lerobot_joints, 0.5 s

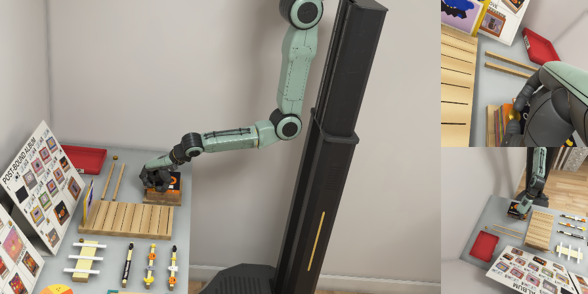R joints -10 -9 91 -29 -53 51, 503 10 48, 3 0 -100, 87 -49 3, 7, tips 22 37 128, 24 73 130, 8 54 76, -14 52 68. Torso joints 805. Base. Camera 450 1597 1071, -10 -88 -46, -99 5 12
{"j1.pos": -10.1, "j2.pos": -9.2, "j3.pos": 90.6, "j4.pos": -28.9, "j5.pos": -53.3, "j6.pos": 51.4, "grip.pos": 6, "thumb_x.pos": 22.2, "thumb_y.pos": 36.9, "thumb_z.pos": 128.3, "index_x.pos": 24.4, "index_y.pos": 72.5, "index_z.pos": 130.1, "middle_x.pos": 8.4, "middle_y.pos": 53.8, "middle_z.pos": 76.0, "ring_x.pos": -13.7, "ring_y.pos": 51.8, "ring_z.pos": 67.6, "t1.pos": 804.9, "forward.pos": 0.0, "left.pos": 0.0, "turn_left.pos": 0.0}

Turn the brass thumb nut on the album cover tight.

{"j1.pos": -14.8, "j2.pos": -6.6, "j3.pos": 88.0, "j4.pos": -36.1, "j5.pos": -63.2, "j6.pos": 69.4, "grip.pos": 0, "thumb_x.pos": 22.9, "thumb_y.pos": 41.2, "thumb_z.pos": 126.8, "index_x.pos": 25.1, "index_y.pos": 67.6, "index_z.pos": 127.8, "middle_x.pos": 8.4, "middle_y.pos": 53.3, "middle_z.pos": 76.7, "ring_x.pos": -13.7, "ring_y.pos": 51.9, "ring_z.pos": 67.6, "t1.pos": 804.8, "forward.pos": 0.0, "left.pos": 0.0, "turn_left.pos": 0.0}
